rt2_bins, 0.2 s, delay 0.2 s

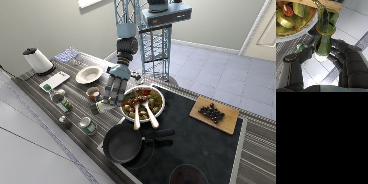R 796 -422 194, 71 -43 -55, 66 13 74, 44, tips 0 -33 175, 30 29 178, 0 35 178, -30 31 178. Camera 1183 -305 635, -68 1 -73, 16 98 -13

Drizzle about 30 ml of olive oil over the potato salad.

0 122 127 121 145 118 114 206 128 128 128 128 128 128 128 128 128 128 128 128
